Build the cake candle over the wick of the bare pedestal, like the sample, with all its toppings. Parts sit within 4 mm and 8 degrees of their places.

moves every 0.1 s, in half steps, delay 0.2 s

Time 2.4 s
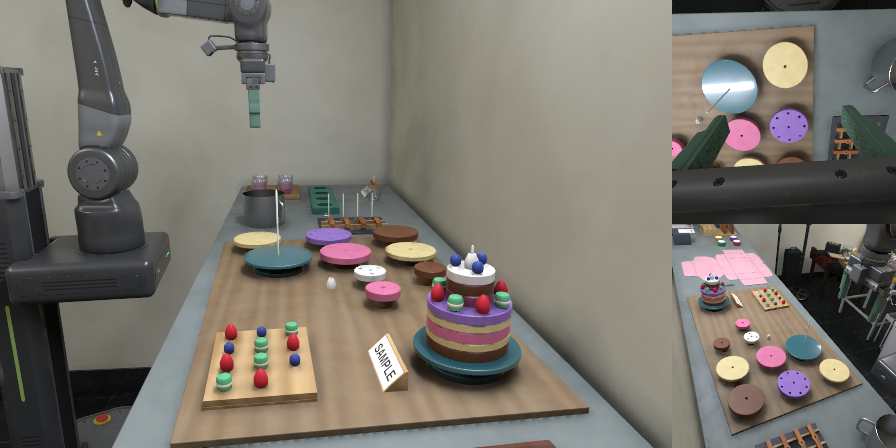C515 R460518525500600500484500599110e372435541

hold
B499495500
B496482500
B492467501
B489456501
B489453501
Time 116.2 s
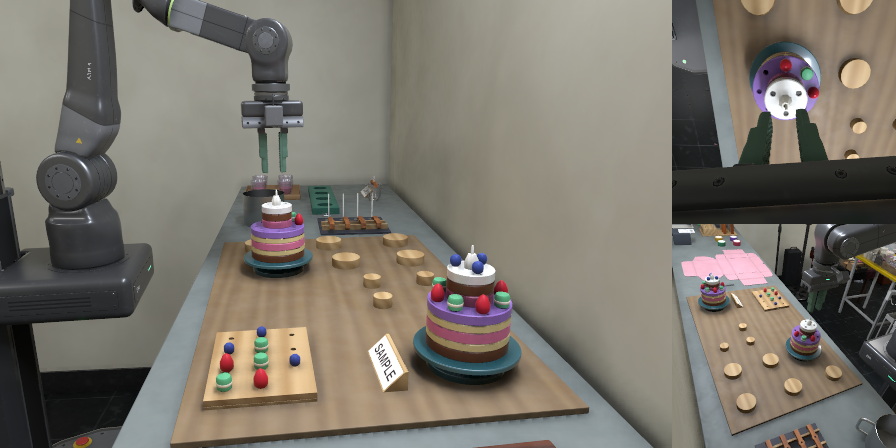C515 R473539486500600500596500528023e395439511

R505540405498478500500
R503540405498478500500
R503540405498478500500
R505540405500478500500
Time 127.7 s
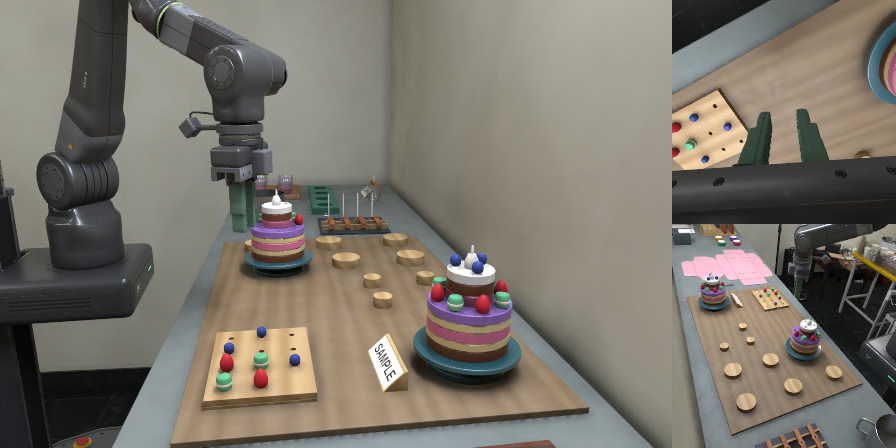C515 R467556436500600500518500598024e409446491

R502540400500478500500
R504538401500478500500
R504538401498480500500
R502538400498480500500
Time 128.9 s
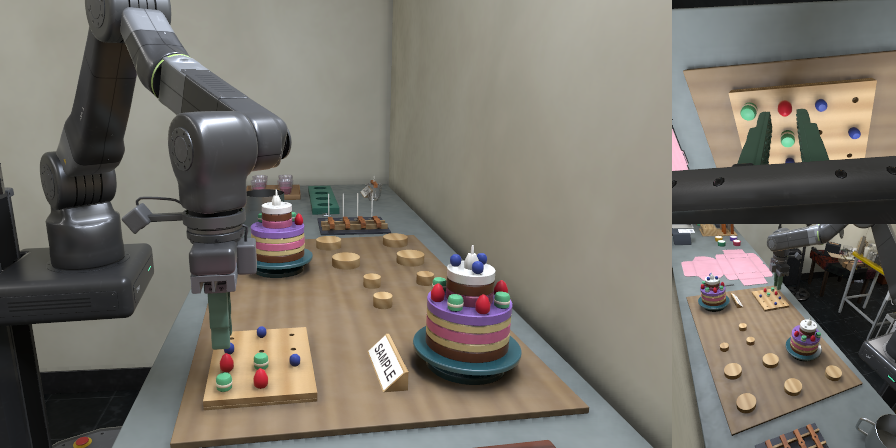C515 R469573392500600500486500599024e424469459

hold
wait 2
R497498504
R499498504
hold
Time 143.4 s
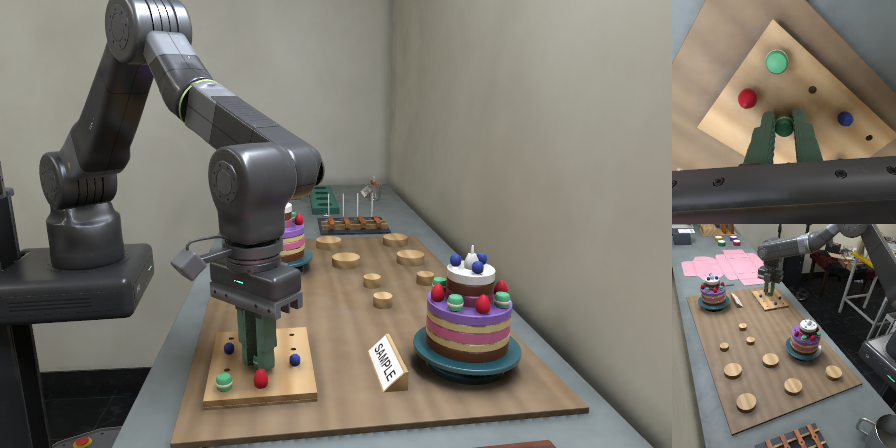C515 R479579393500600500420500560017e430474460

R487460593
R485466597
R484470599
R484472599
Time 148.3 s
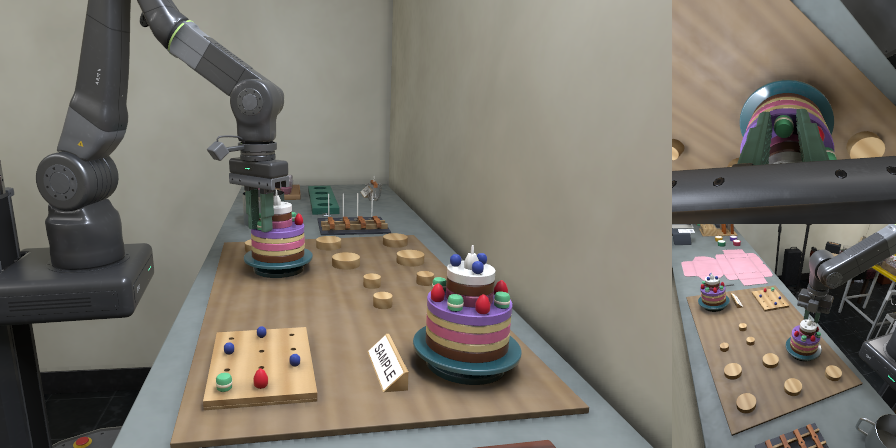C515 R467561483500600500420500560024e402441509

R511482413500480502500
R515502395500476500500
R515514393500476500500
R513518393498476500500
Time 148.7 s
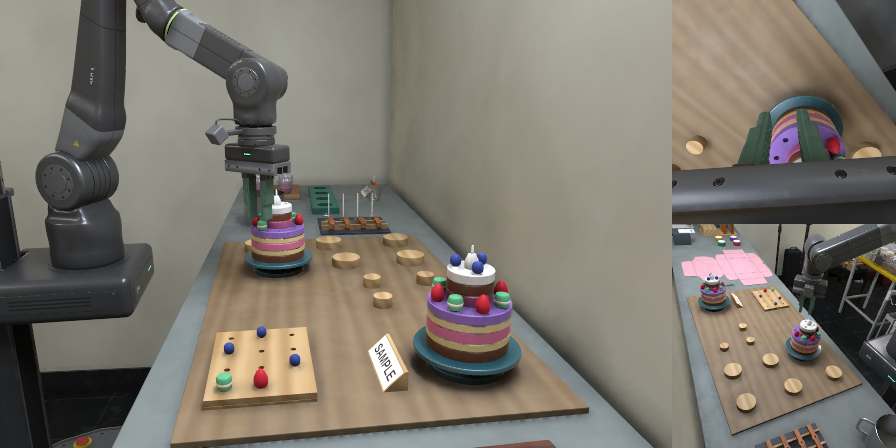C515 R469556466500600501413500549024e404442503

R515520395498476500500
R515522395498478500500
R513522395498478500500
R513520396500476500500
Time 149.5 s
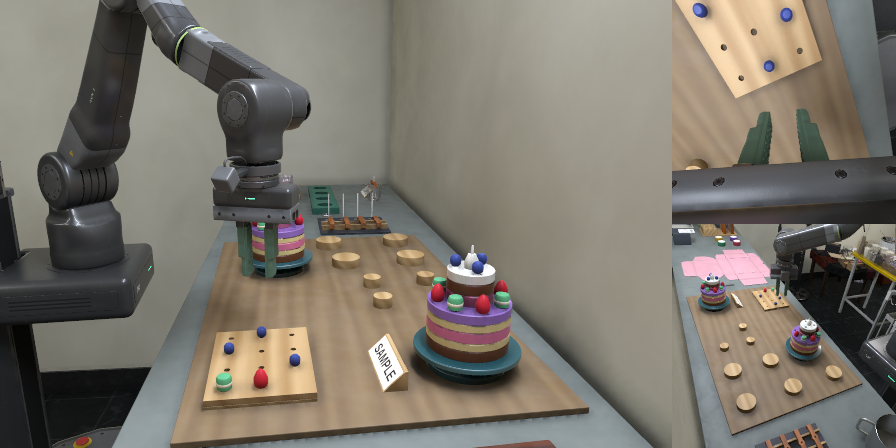C515 R476566416499600501401499512024e422458476

R513520396498478500500
R512520398498478500500
R513520403498478500500
R510516420500482500500
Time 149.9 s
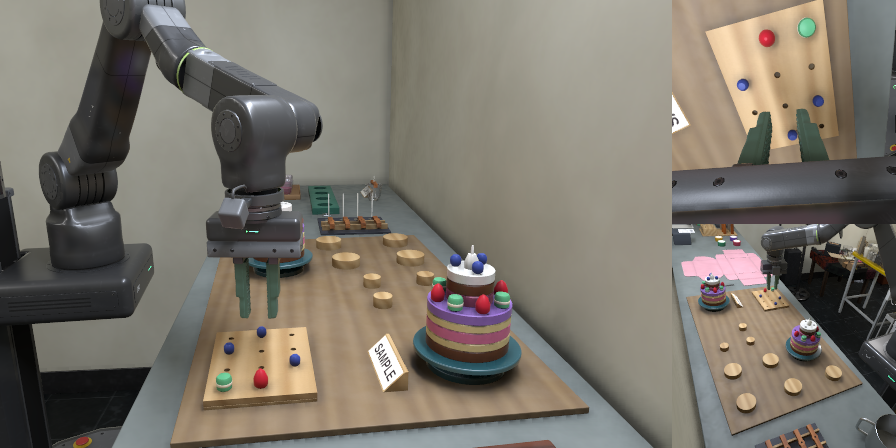C515 R480571393500600500400500494024e428471462

R505510444500488500500
R501502474498494498500
hold
hold
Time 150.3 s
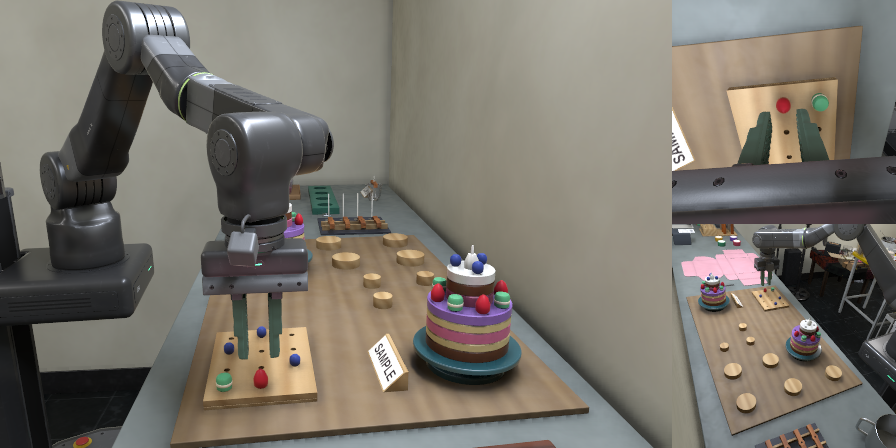C515 R481573382500600500401500486024e431481453

R500498502
R500502500500500500504
R500520502
R500538502
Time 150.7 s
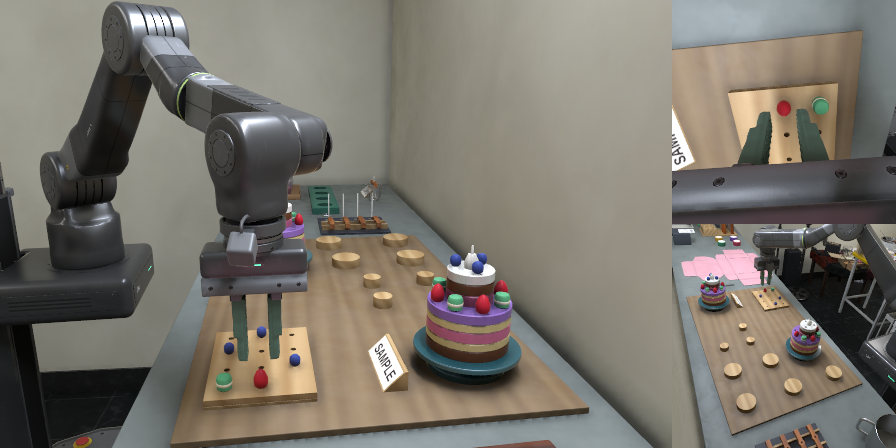C515 R481573382500600500401500486024e431481453

R500542502
R498534502
R498518502
R498504502
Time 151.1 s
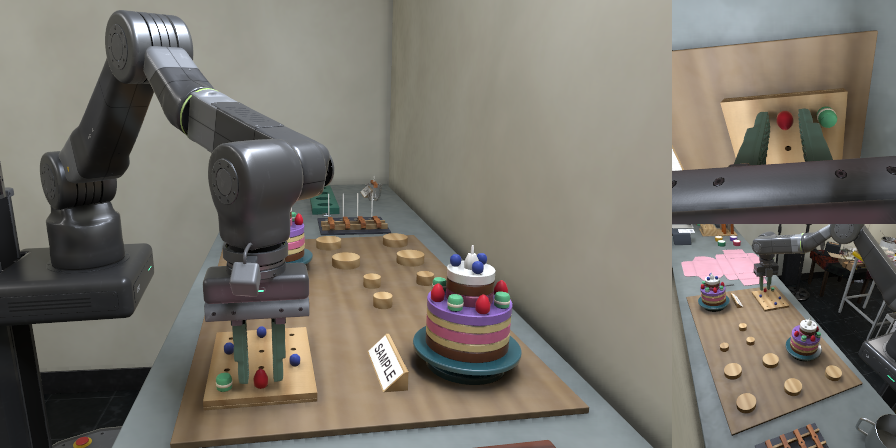C515 R482582382500600500401500486028e433485452

hold
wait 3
R498496502
hold
hold
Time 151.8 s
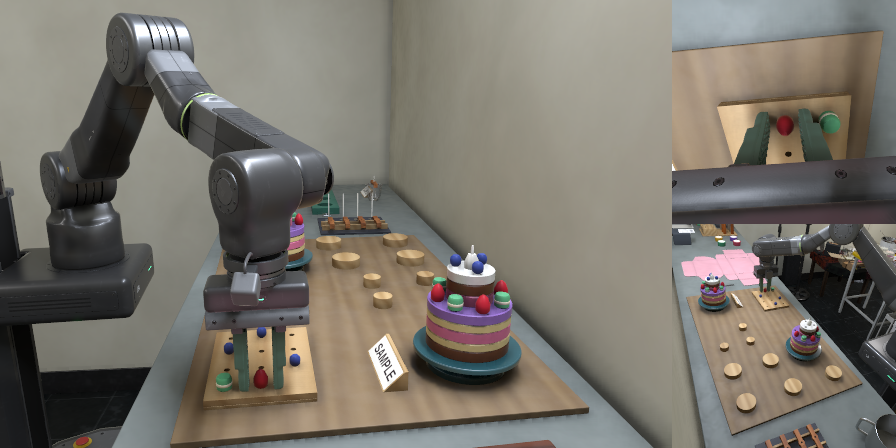C515 R482582382500600500401500486028e433485451

hold
R498498502500500500484
hold
hold
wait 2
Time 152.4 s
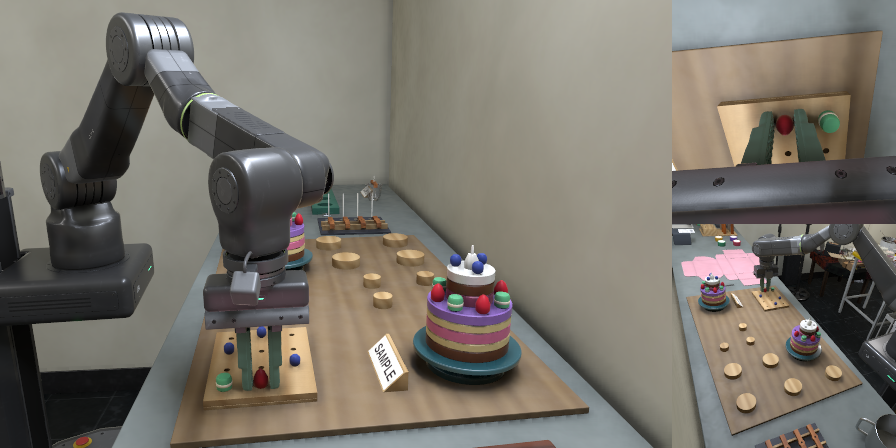C515 R481582382500600500401500486016e433485451

hold
R498498502500500500494
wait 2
R498472510
R496448522
R493442554
R493452586
R492460602
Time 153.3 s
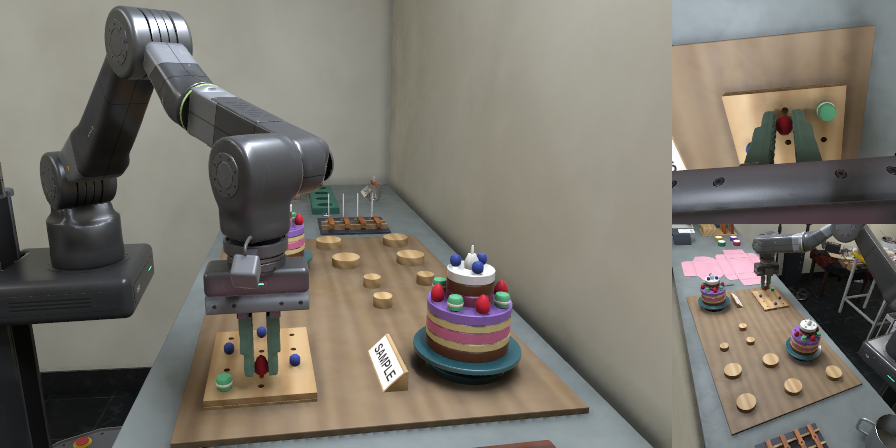C515 R481576386500600500401500486016e431478456

R491468604
R491472604
R491474606
R490474608
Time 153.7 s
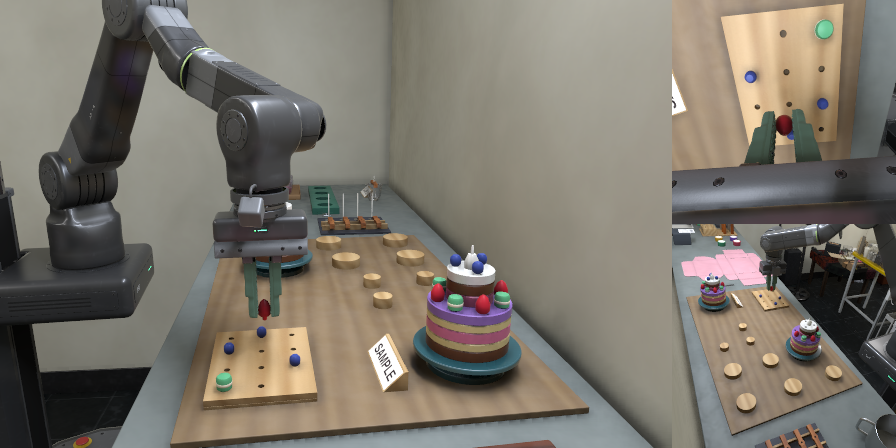C515 R480568408500600500401500486016e426463471

R491472606
R491472606
R491474606
R491474606
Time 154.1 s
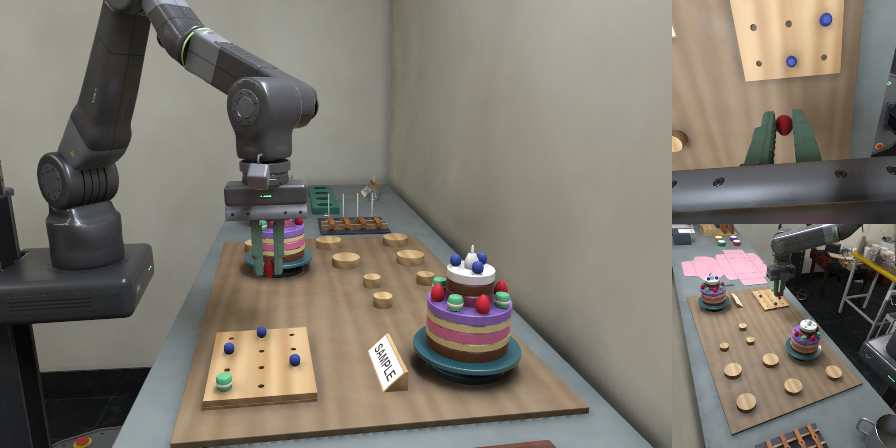C515 R478562431500600500401500486016e419453486

R491474606
R491474606500500500500
R491474604
R491474604
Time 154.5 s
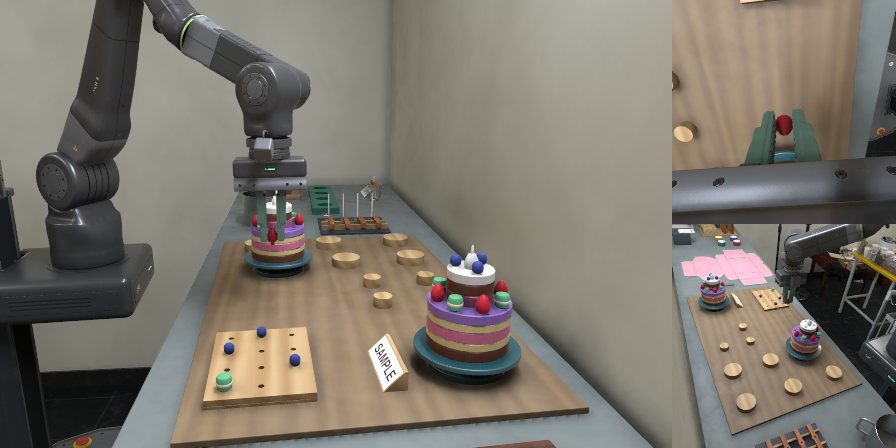C515 R476556457500600500401500486016e411446499

R492474600
R492480580
R493486556
R496492530
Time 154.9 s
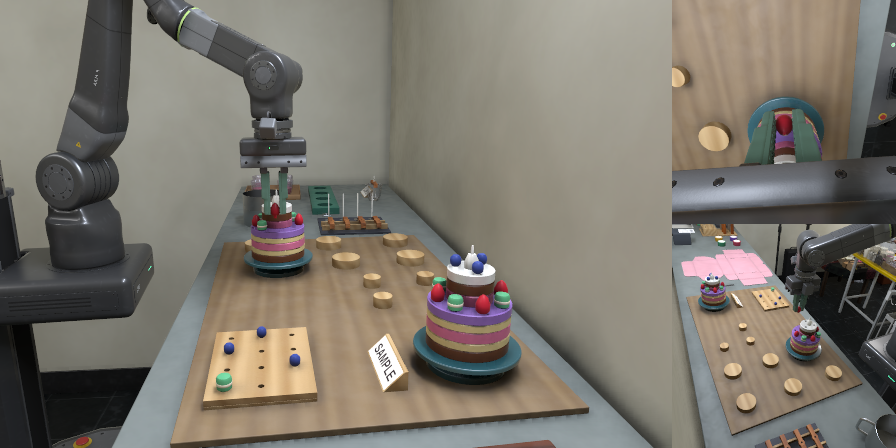C515 R475551478500600499401500486016e403442508

hold
hold
hold
hold
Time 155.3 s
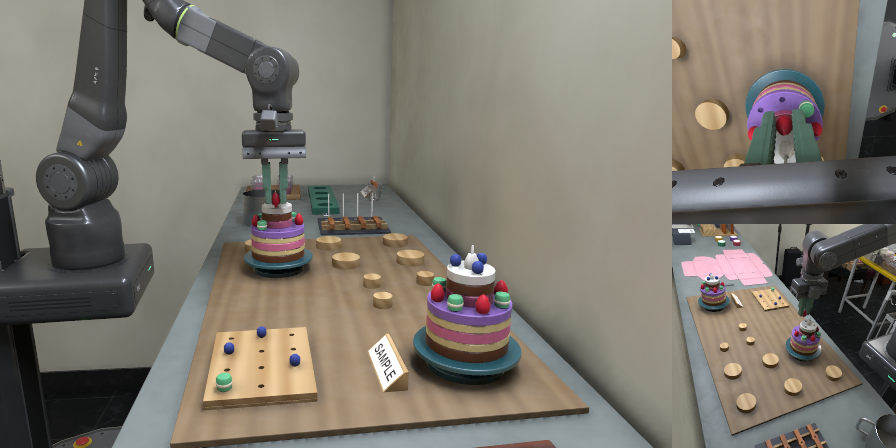C515 R475550482500600500401500486016e402441510

hold
hold
R500500500
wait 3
R500516500
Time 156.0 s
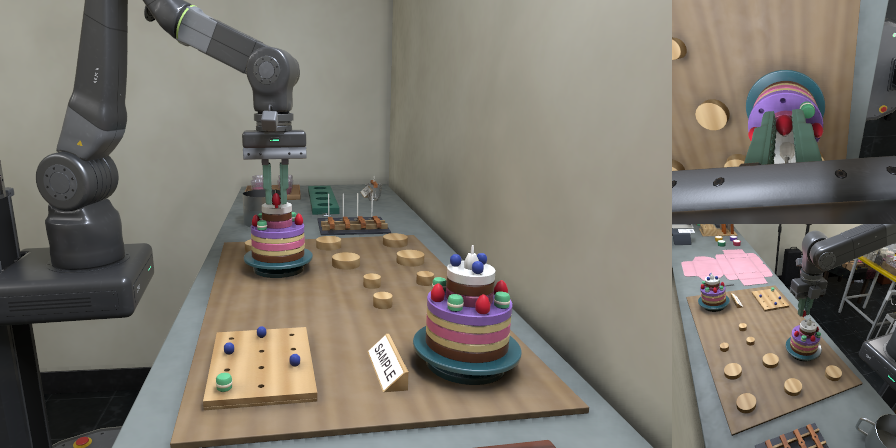C515 R475550482500600500401500486016e402441509

R501532496
R501540496
R498538500
R498528502
R498520502
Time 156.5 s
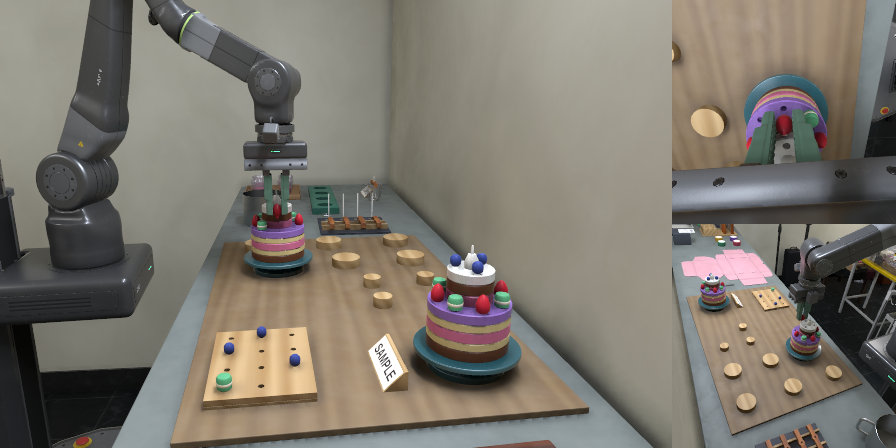C515 R475557481500600500401500486016e407443508

R498516502
R500514500
R498508500
hold
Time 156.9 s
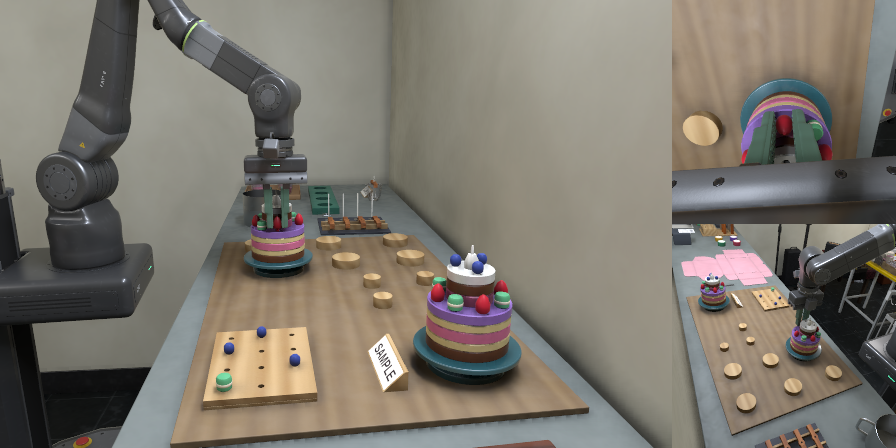C515 R475562481500600500401500486016e410444508

hold
R498500502500500500510
R498500502500500500507
hold
hold
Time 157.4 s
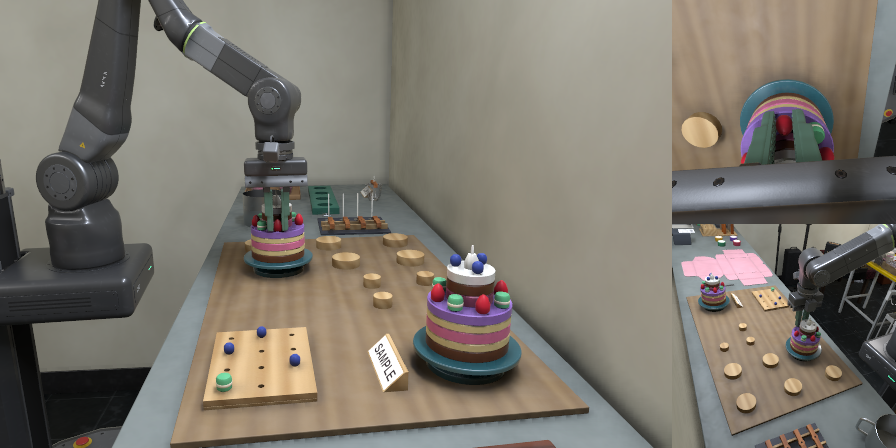C515 R475563481500600500401500486016e410444508

hold
hold
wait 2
R499474494
R497450483500498500500
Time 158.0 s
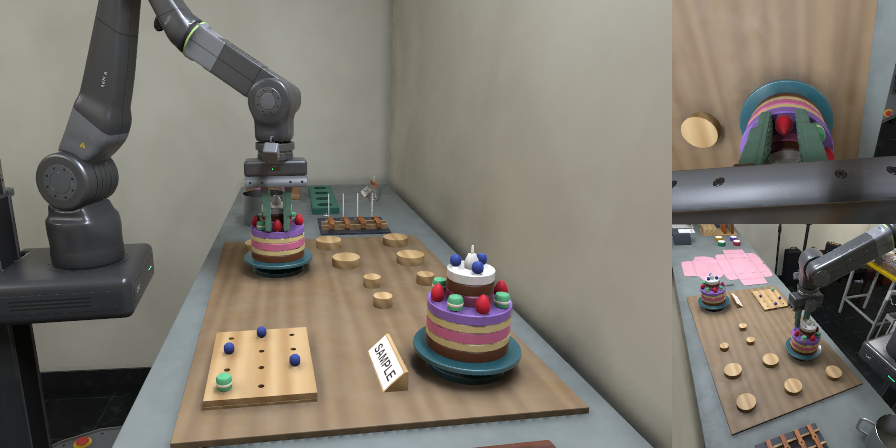C515 R475562481500600500401500486023e410444508

R496456448500496500500
R495480413500494500500
R494502397500492500500
R493514394500492500500
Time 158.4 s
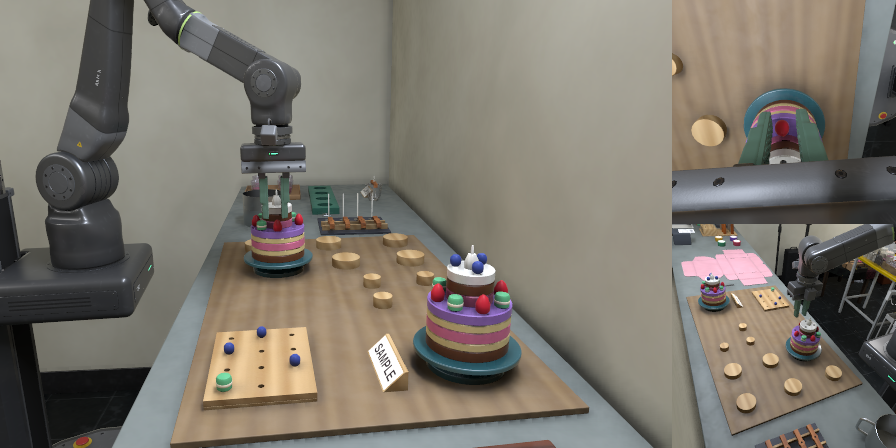C515 R475555470500600500401500484023e407443504

R493520394500492500500
R495520395498492500500
R494520397498492500500
R494520399498492500500
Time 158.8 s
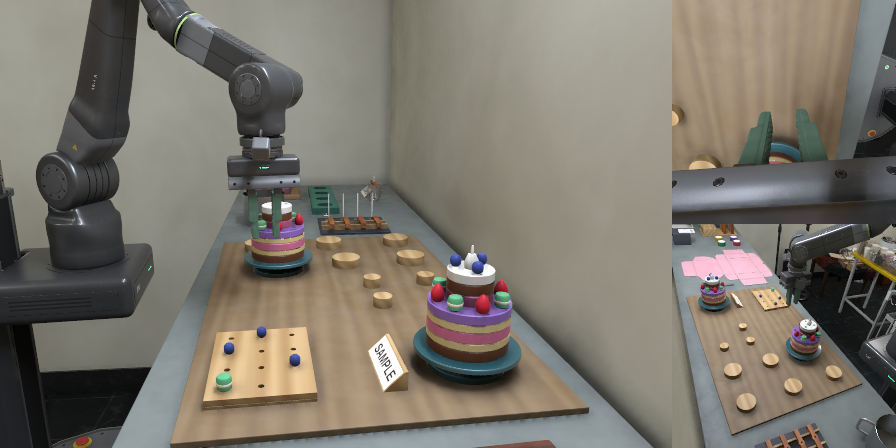C515 R474559447500600501403500477023e413448493

R494522397498492500500
R492522396498492500500
R492520396498492500500
R494520399500492500500
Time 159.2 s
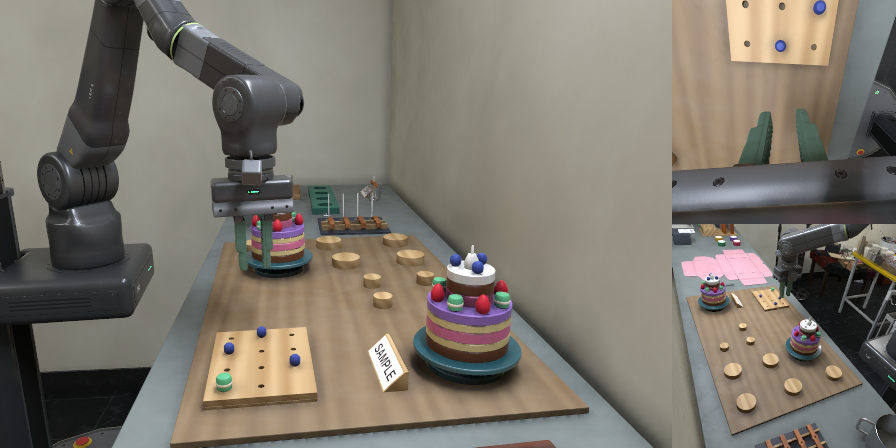C515 R472565420500600500404500470023e419455480

R494522399500492500500
R494522397498492500500
R494520399498492500500
R495518405498494500500
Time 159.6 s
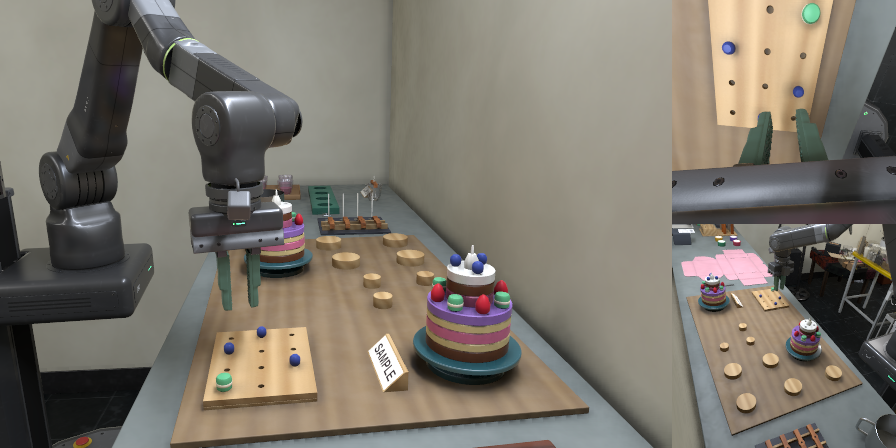C515 R471569400500600501406500465023e423465465

R495514424498494500500
R495510446
R495504473
hold
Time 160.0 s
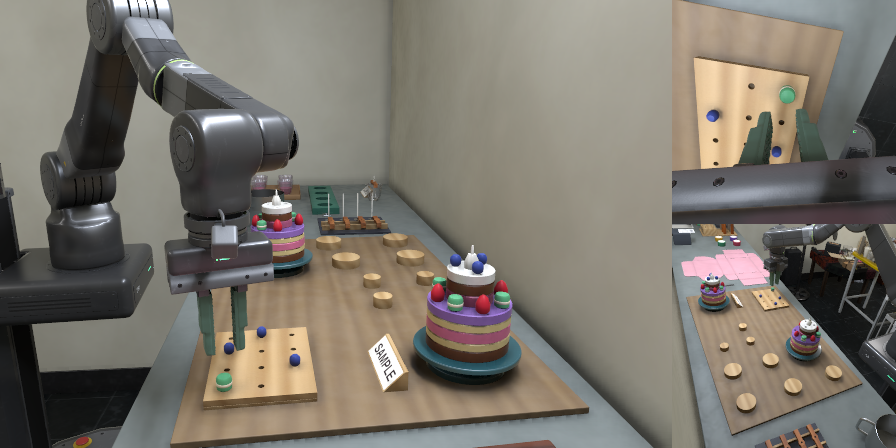C515 R471573382500600500408500461023e426475454

hold
hold
hold
hold
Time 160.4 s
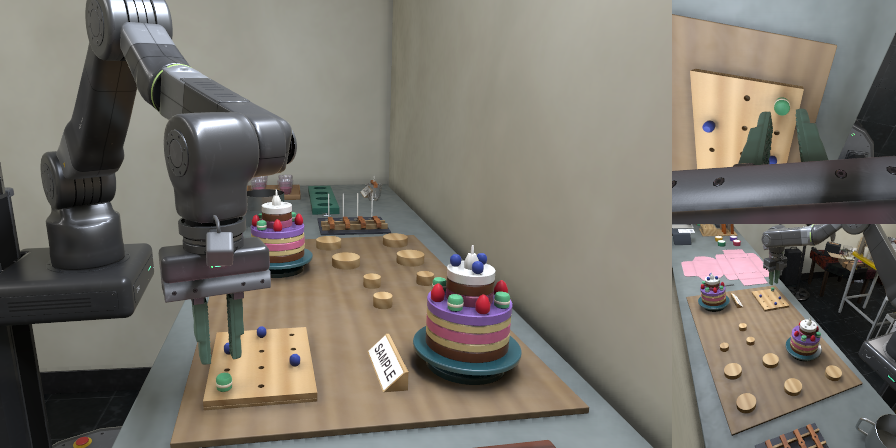C515 R470573381500600500408500461023e426476453

R502520498500500500506
R505540497
R504544499
R500532500
R498518502
hold
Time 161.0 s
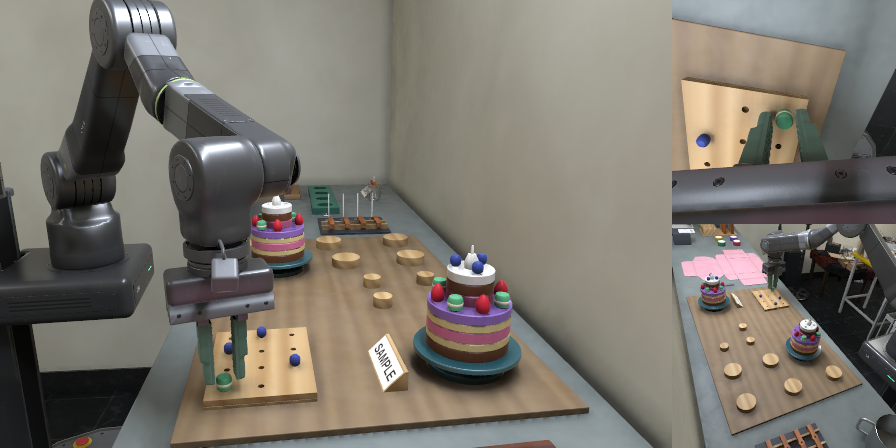C515 R471581381499600500408499461029e428480451

hold
hold
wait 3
R498498502500500498484
hold
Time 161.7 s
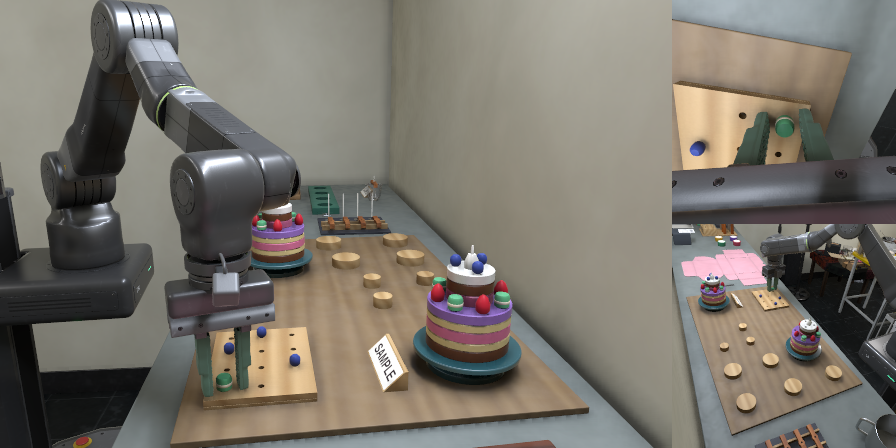C515 R471583381500600500408500461029e428481451

hold
hold
hold
hold
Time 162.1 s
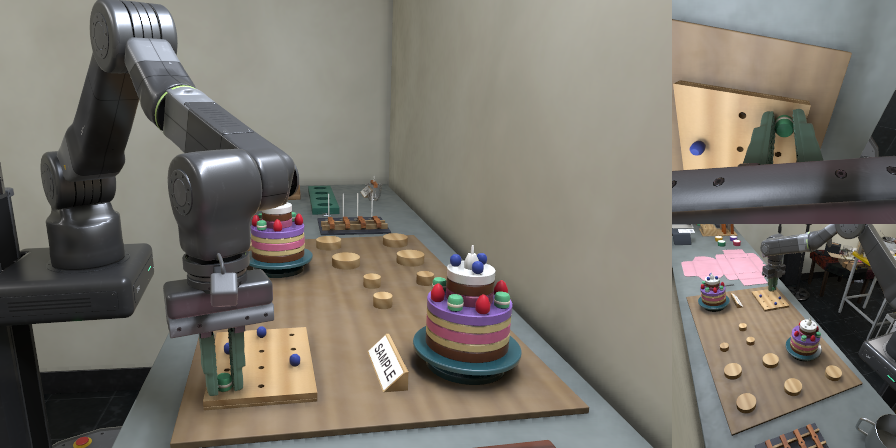C515 R471583381500600500408500461017e428480451

R500498502500500500494
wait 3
R498472508500498500500
R498450518
R502446549500494500500
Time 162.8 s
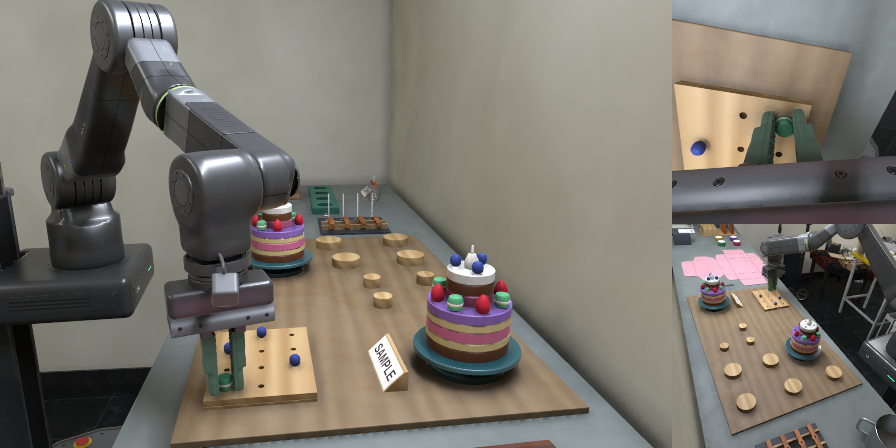C515 R471582381500600500408500461017e427479451

R507454579500488500500
R509462596500486500500
R508470602500486500500
R508474602500486500500
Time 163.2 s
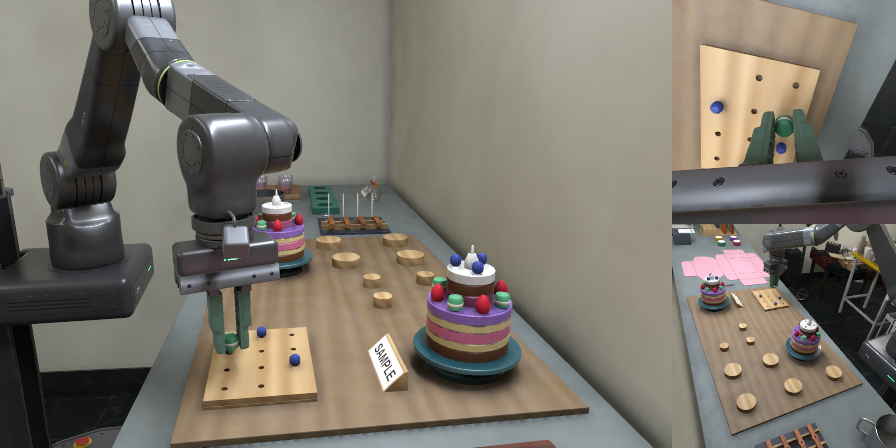C515 R473571393500600500411500455017e425468463

R508474602502486500500
R508476602502486500500
R508476602500486500500
R508476602500486500500
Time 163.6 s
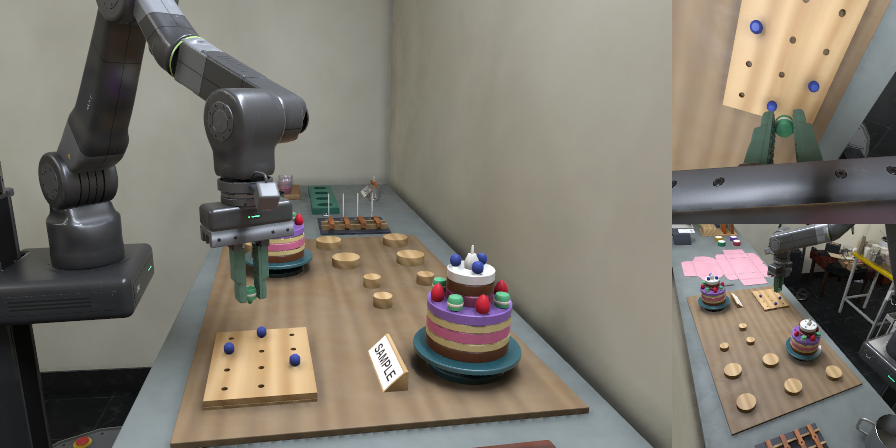C515 R475565418500600500417500445017e422458477

R508476602502486500500
R509476600502486500500
R509476600500486500500
R508476602500484500500
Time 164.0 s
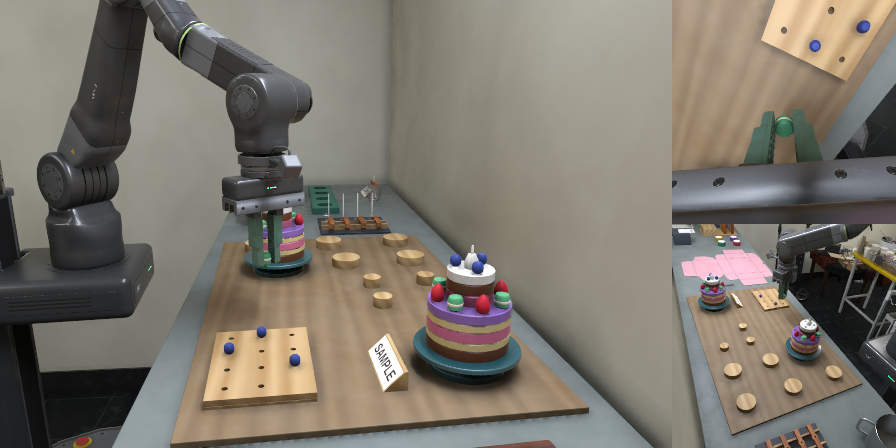C515 R478560441500600500423500436017e417451490

R508476602500484500500
R508476602502486500500
R508476602502486500500
R509478600500486500500
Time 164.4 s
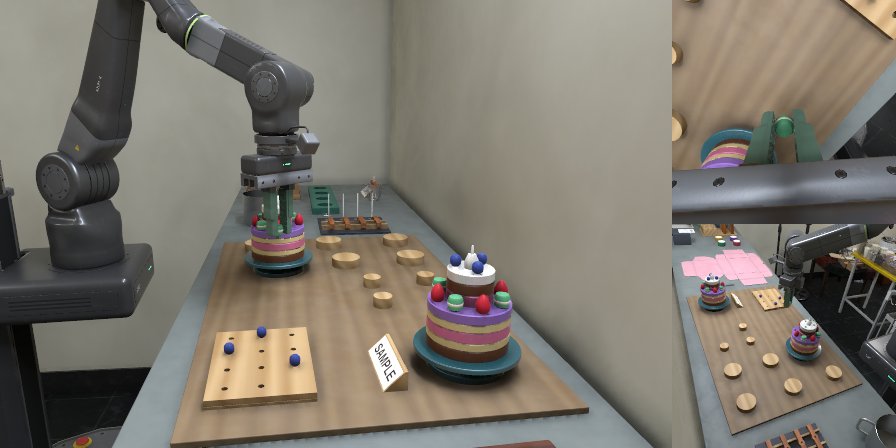C515 R480556460500600499430499428017e412446501

R508478593500488498500
R505482575502490498500
R502486553502492500500
R501492527
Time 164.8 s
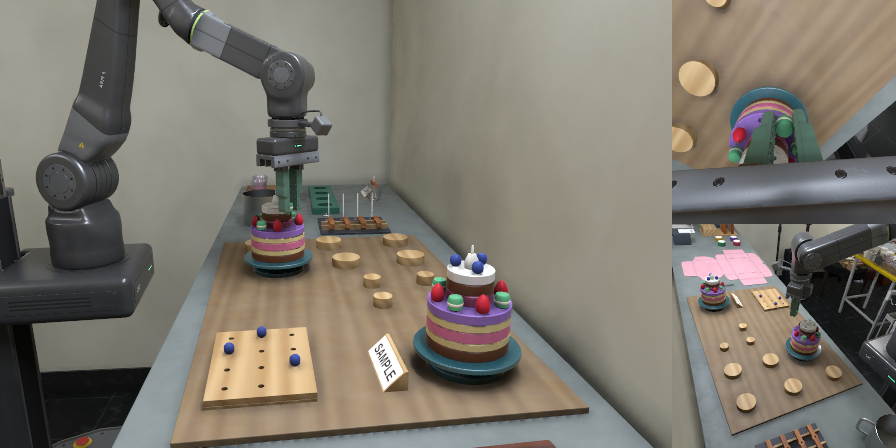C515 R482551481500600499438500422017e408443509

R500498508
hold
hold
R500514498
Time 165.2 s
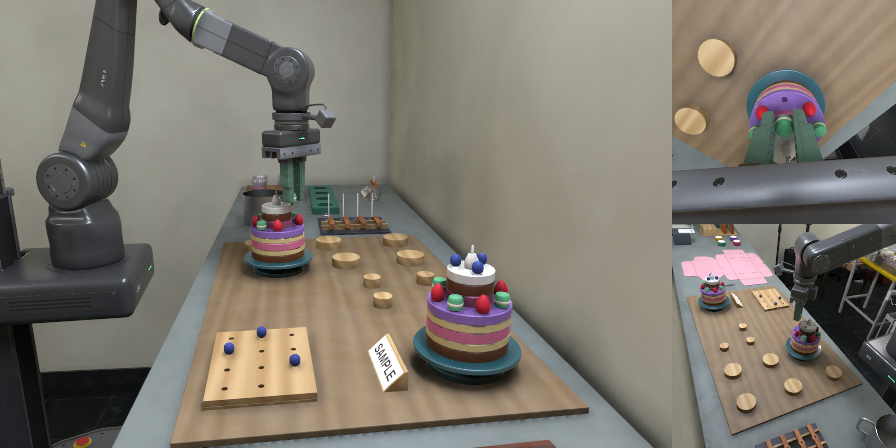C515 R482550486500600500440500420017e407443511

R501532494
R501540496
R498540500
R498530502
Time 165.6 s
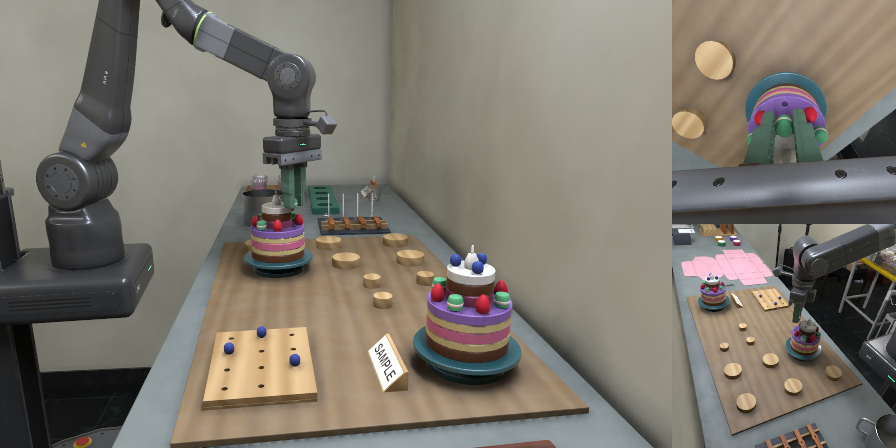C515 R483555485500600500440500420017e411445510

R500520500
R498516500
R498514502
R498510500
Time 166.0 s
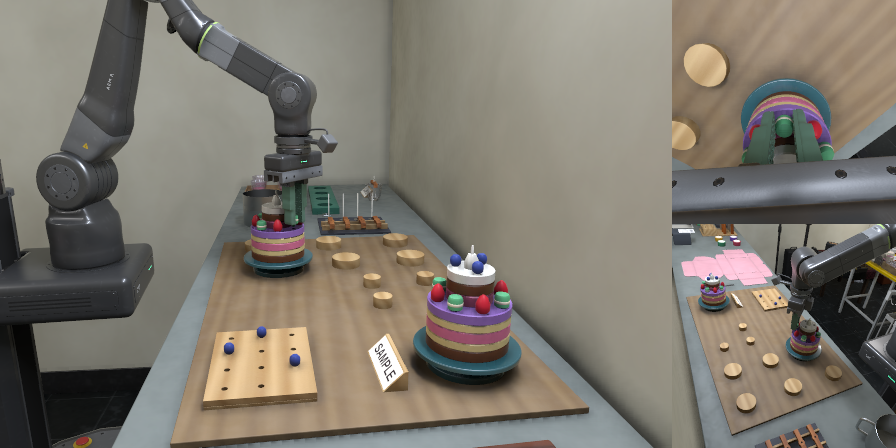C515 R483562485500600500440500420017e414446509

hold
hold
R498500500500500500510
R498500500500500500507
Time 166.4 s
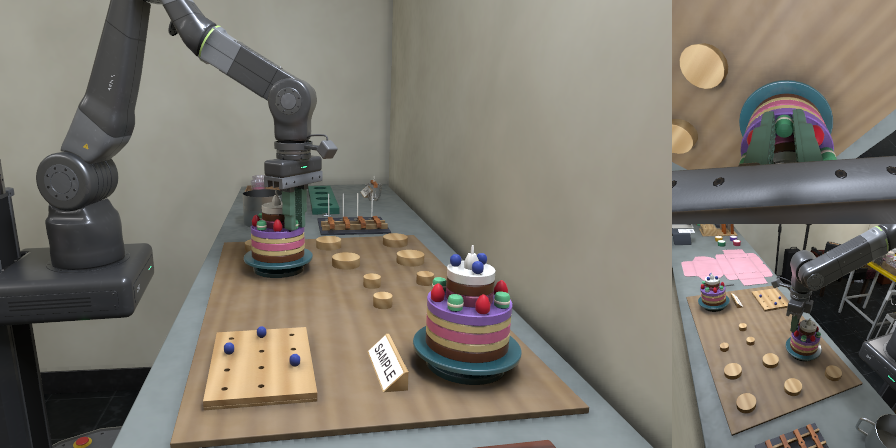C515 R483563485500600501440500420017e415446509

hold
hold
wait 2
R498498502
hold
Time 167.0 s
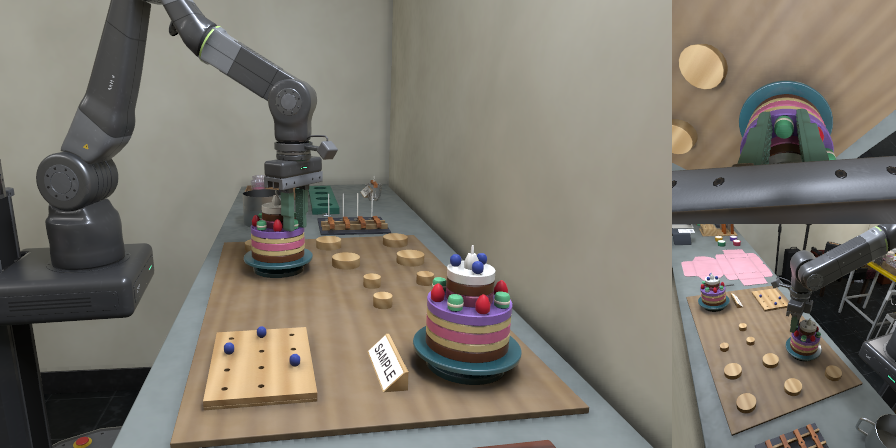C515 R483563485500600500440500420024e415446509

hold
R499474496
R497452485500504500500
R493460452500516500500
R490484418500526500500
R489506402500530500500
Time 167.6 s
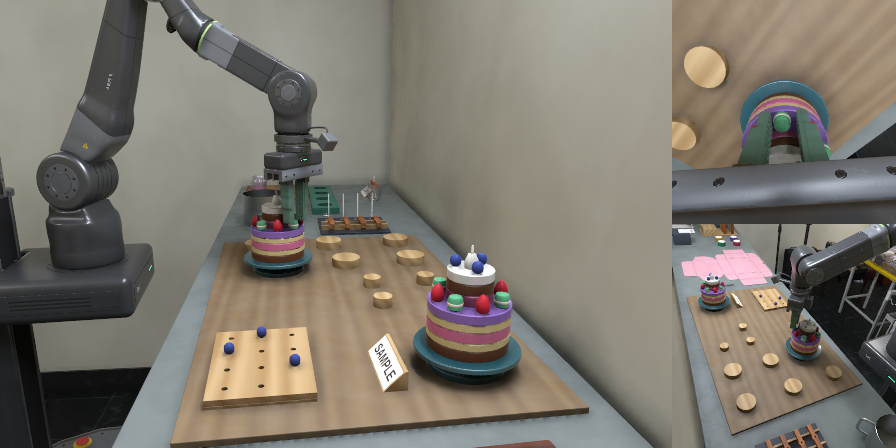C515 R483556480500600500435500424024e412445508

R491520400498532500500
R491526400498532500500
R489526402500532500500
R489528402500530500500
